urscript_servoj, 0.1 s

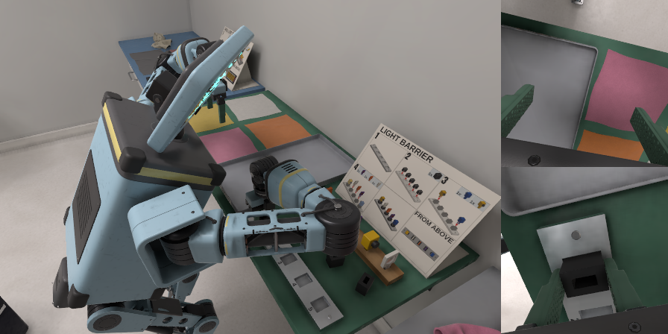R joints 127 31 -102 128 -92 81 7, 366 -97 41, 0 -1 -100, 100 0 0, 44. L joints 144 55 -72 126 -56 110 -101, 346 236 284, 1 0 -100, 1 100 0, 110. Torso joints 349. Base. Camera 4 -721 830, 35 70 -62, 89 -45 0
servoj([2.2087, 0.5390, -1.7761, 2.2408, -1.6005, 1.4105, 0.1246]) # right
rq_move(154) # right
servoj([2.5110, 0.9670, -1.2570, 2.2031, -0.9853, 1.9160, -1.7700]) # left
rq_move(0) # left
set_torso([0.349])
set_base([0.000, 0.000, 0.0000])

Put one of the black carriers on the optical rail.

servoj([2.2008, 0.5381, -1.7821, 2.2391, -1.6118, 1.4065, 0.1253]) # right
rq_move(177) # right
set_base([0.000, 0.000, 0.0001])
